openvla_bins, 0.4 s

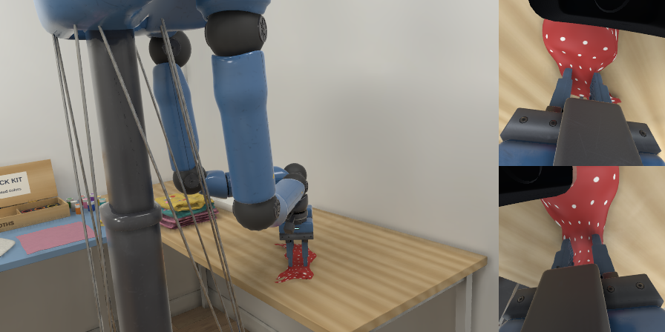R 140 274 1333, 7 98 20, 99 -5 -12, 31. L 154 247 1459, 7 98 20, -98 3 20, 30. Base. Camera 1368, -7 -98 -20

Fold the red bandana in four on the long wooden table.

128 129 128 128 128 128 85 128 129 129 128 128 128 82 128 128 128
